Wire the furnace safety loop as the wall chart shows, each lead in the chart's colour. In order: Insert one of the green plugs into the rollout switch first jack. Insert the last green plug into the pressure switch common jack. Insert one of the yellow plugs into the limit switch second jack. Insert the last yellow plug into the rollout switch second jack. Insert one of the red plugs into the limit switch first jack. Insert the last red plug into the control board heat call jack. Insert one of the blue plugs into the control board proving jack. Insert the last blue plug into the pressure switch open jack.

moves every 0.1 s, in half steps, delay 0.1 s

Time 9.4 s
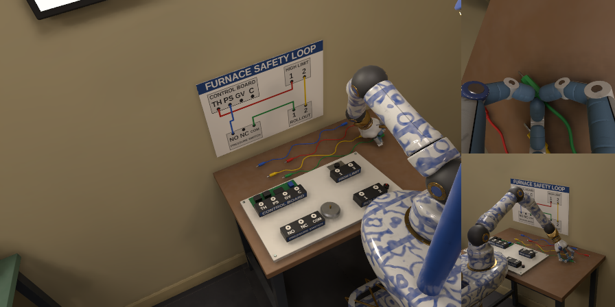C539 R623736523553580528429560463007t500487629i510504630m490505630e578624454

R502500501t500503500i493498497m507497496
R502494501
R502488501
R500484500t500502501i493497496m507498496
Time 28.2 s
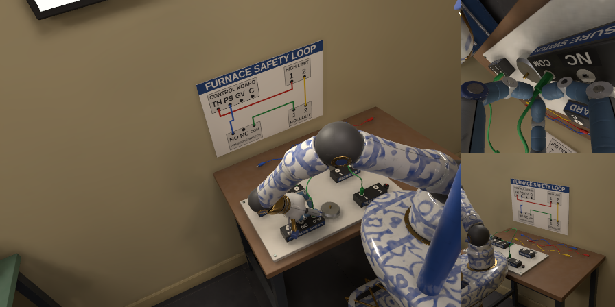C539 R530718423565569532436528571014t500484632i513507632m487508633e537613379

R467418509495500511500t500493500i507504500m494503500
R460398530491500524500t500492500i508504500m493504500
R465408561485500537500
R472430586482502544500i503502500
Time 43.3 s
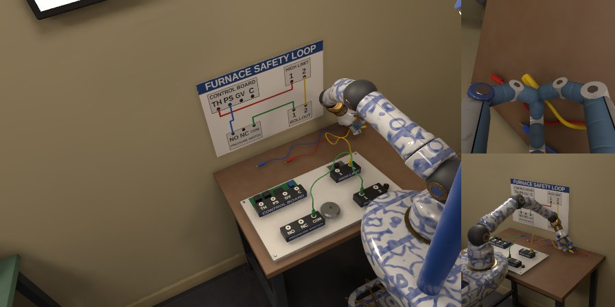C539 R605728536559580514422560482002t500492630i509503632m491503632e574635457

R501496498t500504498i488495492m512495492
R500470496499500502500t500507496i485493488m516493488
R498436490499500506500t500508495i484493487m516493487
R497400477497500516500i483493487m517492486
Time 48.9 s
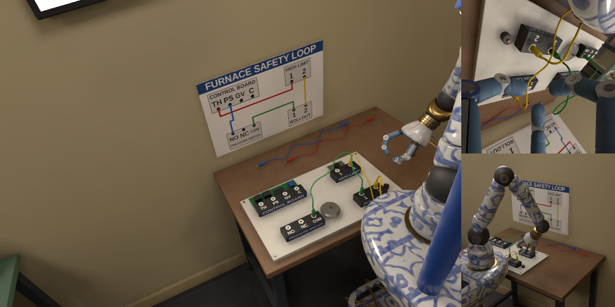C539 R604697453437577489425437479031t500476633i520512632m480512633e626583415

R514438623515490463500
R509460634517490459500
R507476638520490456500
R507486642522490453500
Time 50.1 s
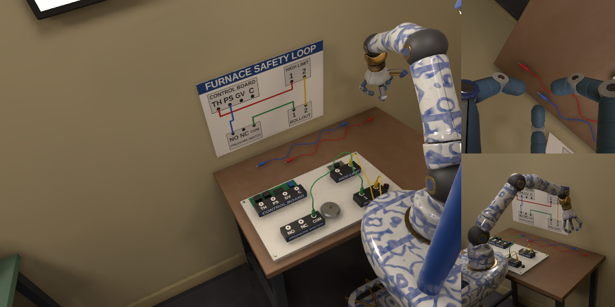C539 R621688534526594520417533454034t500475633i522513633m479512633e605601445

R522614581519492464500
R514626559515494472500
R509630544511494481500
R505610527507496490500
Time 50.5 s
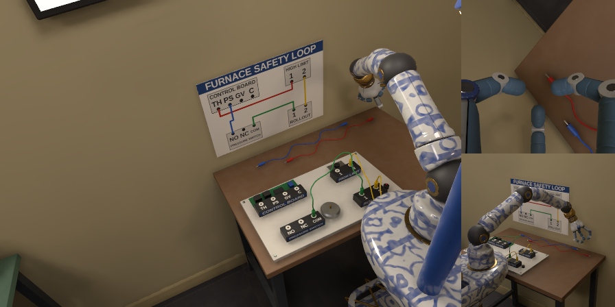C539 R627709552546583531431556454034t500475633i522513633m479512633e597622458

R503582512
R500546504
hold
hold
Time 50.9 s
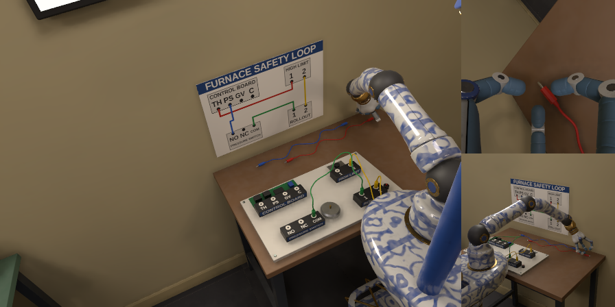C539 R628726555549580534434560455034t500475633i522513633m479512633e595635463

hold
R488512503t500504500i498499500m502499500
R475526506t500505500i496498500m504498500
R475536506500502500500t500501500i498499500m501499500
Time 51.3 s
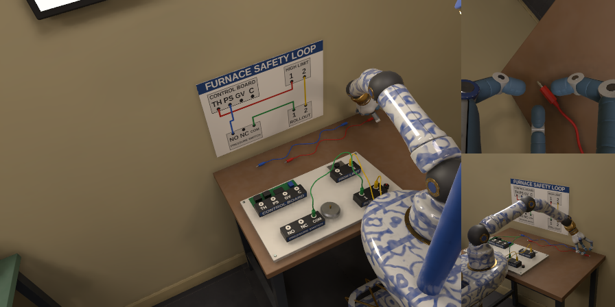C539 R628727556549580534434560455033t500476633i521512632m479512633e594636464

R482536505t500502499i497498499m503498499
R492530503t500501500i498499500m502499500
R496524500t500504500i496498500m504498500
R498514499t500504500i496498500m504498500
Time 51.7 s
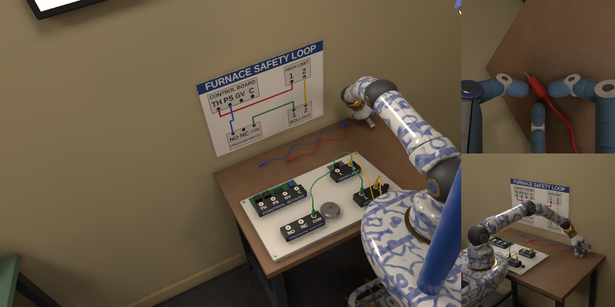C539 R624735557550580534433560456025t500479632i518511632m482510632e592643465

R500510500t500504500i496499500m504498500
Rt500504500i496500501m504498500
R502510501t500504500i496500501m504499500
Rt500504500i496500501m504499500
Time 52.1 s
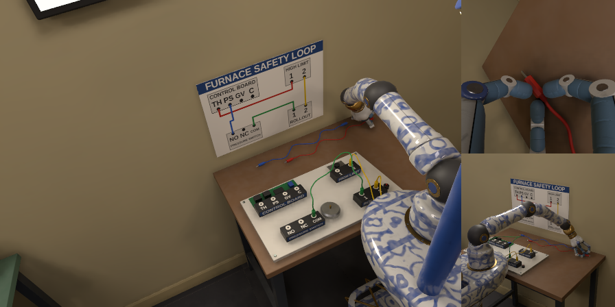C539 R623736557550580534433560455015t500484632i515506632m486507632e592644465

R502510501t500499500i495500500m504499500
Ri495500500m504498500
Rt500501499i497501499m502500499
R502504501t500504498i495501497m504499497
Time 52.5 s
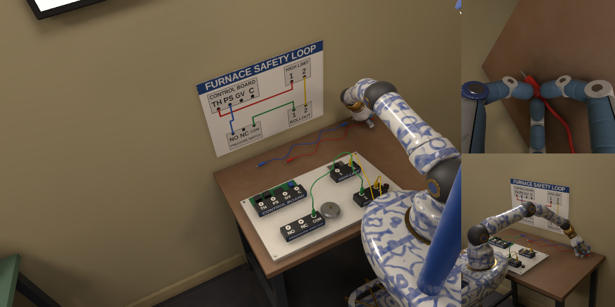C539 R623736557550580534434560455011t500485632i512504633m489505633e592645465

R502498501t500505498i494500496m505499496
R502492501i495500498
R502486501m504499498
R500480500t500502500i495499498m505498497
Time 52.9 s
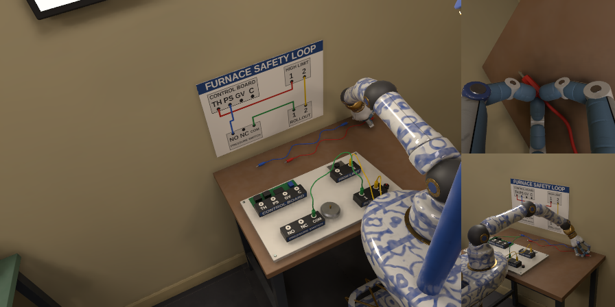C539 R623735557550580534433560455006t500488630i510504631m490505632e592644465

R500474500t500502499i495498497m505498497
R500470500t500503499i494497496m506497496
R501470498t500503499i493497496m507497496
R501482498t500504499i492496495m508496495
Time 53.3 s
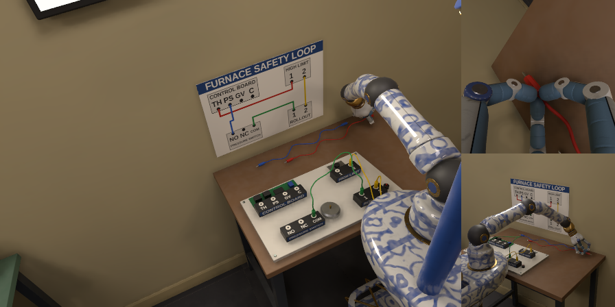C539 R624730557550580534434560456005t500490630i510505632m491504632e592640464

Rt500503499i491497494m509497494
Ri491497494
Rt500503499
hold
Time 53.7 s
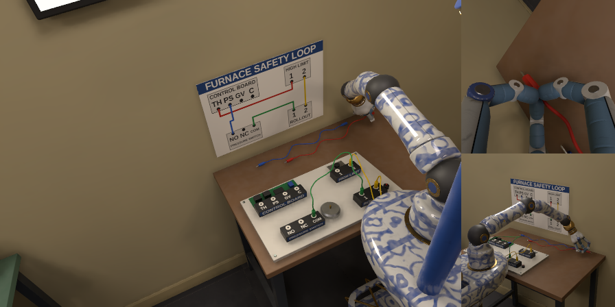C539 R624728557550580534434560456002t500492629i509503632m491503632e592638464

R498494499t500504498i489495492m511495492
R497472497t500505497i487494491m513494491
R494442493499502502500t500506497i486494490m514494490
R491408487497506512500t500506496i486494489m515493489
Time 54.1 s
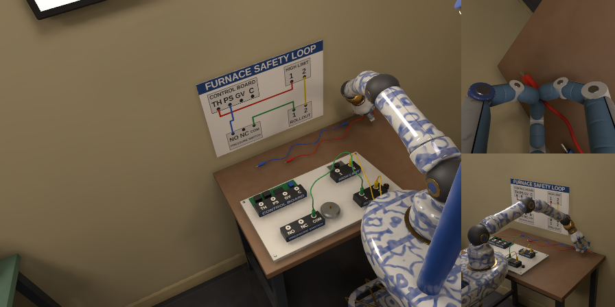C539 R623726556550580534434560456001t500493629i509503632m491503632e592637463

R486386478494510522500t500507496i485493488m516493488
R480376467494514528500t500508495i484493487m516492487
R473378454493518534500i483492486m517492486
R461392440493520539500
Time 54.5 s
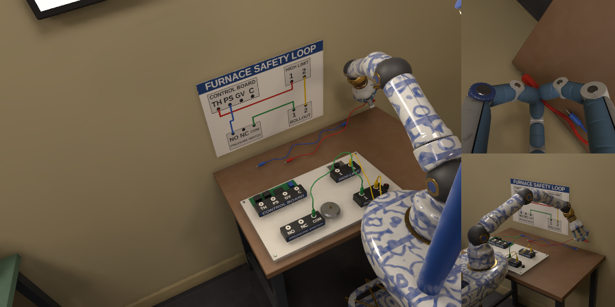C539 R620705552541586529424550459001t500493630i509503633m491503633e597621458

R454410428492522541500t500509493i482491484m518491484e523420445
R443430412491524544500
R437452403488524545500
R433470397488524550500
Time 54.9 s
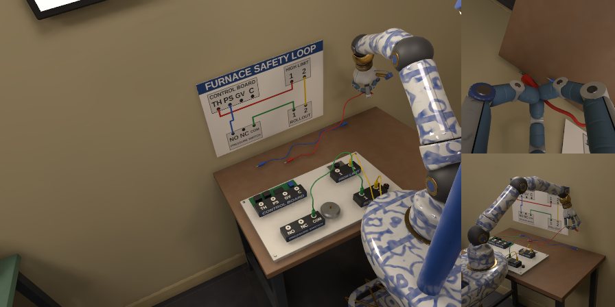C539 R610686537519596521408524471001t500493630i509503633m491503633e602603446

R432482394488526550500
R431492396488526550500
R430498393488524550500
R432504394489524548500
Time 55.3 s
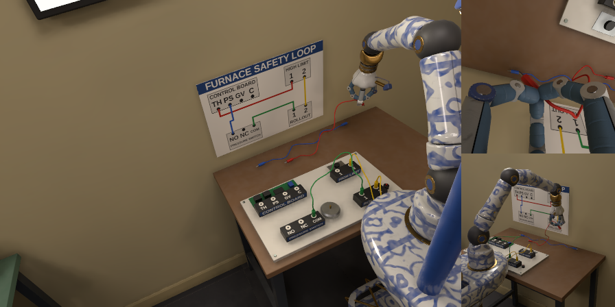C539 R594682516488598514401490488001t500493630i509503633m491503633e608590431

R430510393490524546500
R431520396491522544500
R433532397492522542500
R439552404491520540500
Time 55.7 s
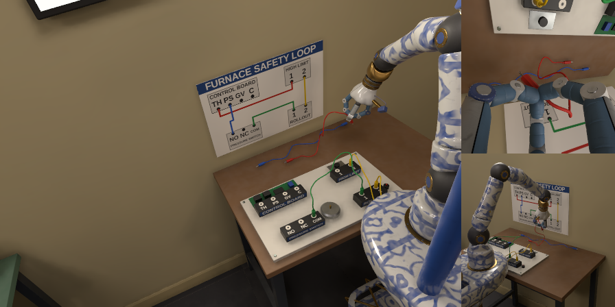C539 R579684494460590514409459505001t500493630i509503633m491503633e611582417

R446572416492516536500
R458594434494514528500
R471602449495512520500e545542575
R482590467497506512500e543548575
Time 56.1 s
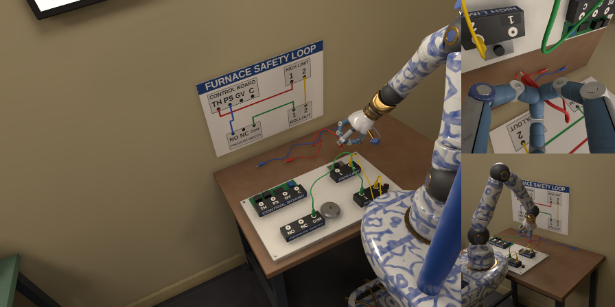C539 R566698476440579516424438518001t500493630i509503633m491503633e616583419

R492570483
R497538492
hold
hold
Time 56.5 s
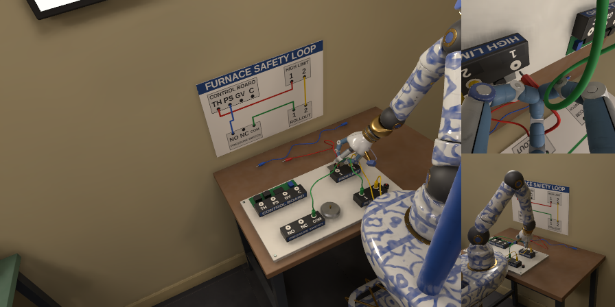C539 R563712472436575517428434521001t500493630i509503633m491503633e623592431

hold
hold
hold
hold
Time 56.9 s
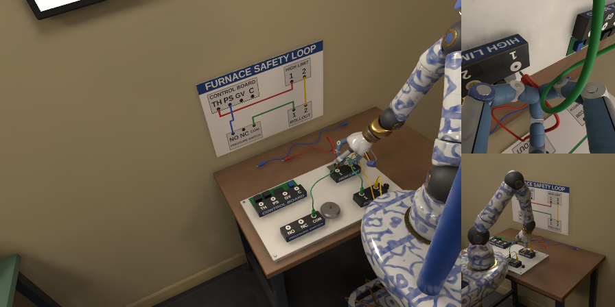C539 R563712472437576517427434521001t500493630i509503633m491503633e623592431

hold
hold
hold
hold
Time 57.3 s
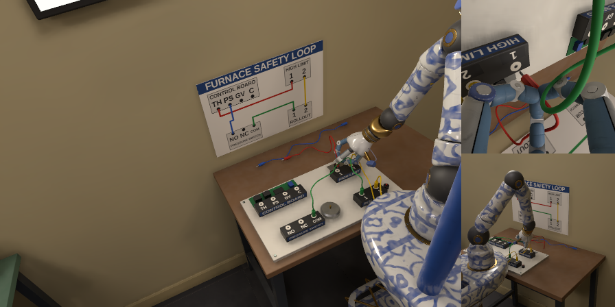C539 R563712472437576517427434521001t500493630i509503633m491503633e623592431

hold
hold
hold
hold
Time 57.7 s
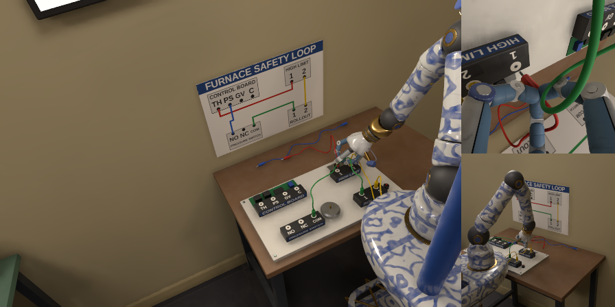C539 R563712472437576517427434521001t500493630i509503633m491503633e623592431

hold
hold
hold
hold
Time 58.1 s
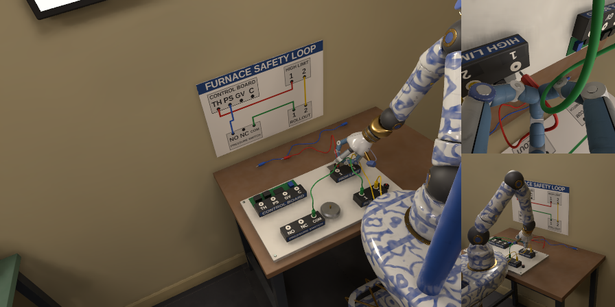C539 R563712472437576517427434521001t500493630i509503633m491503633e623592431

hold
hold
R502502501
R502508501499500506500
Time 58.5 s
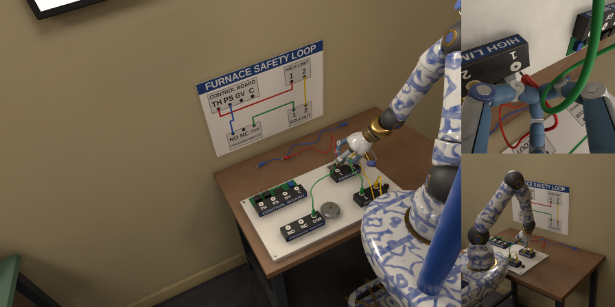C539 R563712472437576517427434521001t500493630i509503633m491503633e623592431

R503514503499500511500
R503516503498500508500
R502516501
R498516499
